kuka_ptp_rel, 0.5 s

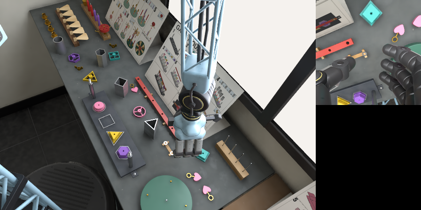R joints 66 69 -5 104 29 8 64, 242 -552 124, -2 -1 -100, -95 -33 2, 48, tips 0 -37 176, 30 34 178, 0 34 178, -30 34 178. Torso joints 874. Camera -172 -514 905, 57 9 -82, 23 -97 6

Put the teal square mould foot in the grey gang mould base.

PTP_REL {A1 -7.59, A2 4.94, A3 -11.84, A4 -13.34, A5 12.93, A6 15.10, A7 27.80}
GRIP(47.5)
